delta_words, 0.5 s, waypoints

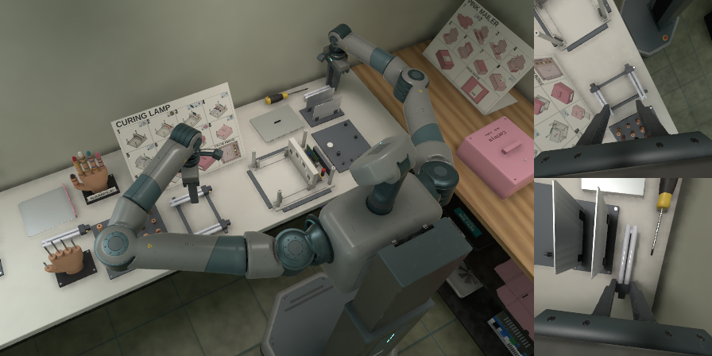R 327 1417 1454, 3 100 2, -46 0 89, 31. L -178 1277 825, 0 100 0, 13 0 -99, 60. Base. Camera 1464, 3 82 57, 100 -4 0

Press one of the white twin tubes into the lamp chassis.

R left 25 up 88 near 43 tipaway 0 close 31 L right 0 B500500500
